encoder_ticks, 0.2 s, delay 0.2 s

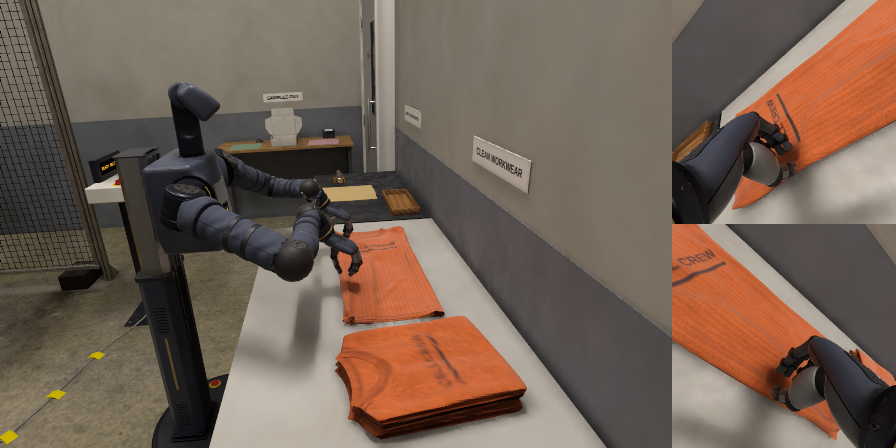R joints 71 32 -88 120 -145 89 -93, 482 -59 887, 0 0 -100, 100 0 0, 19, tips 15 28 124, 21 61 126, 4 64 125, -13 59 122, -28 63 109. L joints 40 53 -52 126 32 -83 60, 484 204 886, 0 0 -100, -100 0 0, 17, tips 15 -28 124, 21 -61 125, 4 -60 126, -13 -61 122, -28 -63 109. Torso joints 679. Base. Camera 415 -1249 1499, 3 93 -36, 100 -6 -5
2856,2413,1042,3409,399,3057,993,19,15,28,124,21,61,126,4,64,125,-13,59,122,-28,63,109,2503,2646,1457,3487,2413,1102,2726,17,15,-28,124,21,-61,125,4,-60,126,-13,-61,122,-28,-63,109,679,0,0,2048

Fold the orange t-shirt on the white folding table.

2832,2388,1020,3392,363,3051,1014,7,15,36,124,21,56,125,4,57,125,-13,57,122,-28,59,109,2495,2623,1416,3476,2370,1106,2750,5,15,-36,125,21,-56,125,4,-56,126,-13,-57,122,-28,-59,109,679,0,0,2048
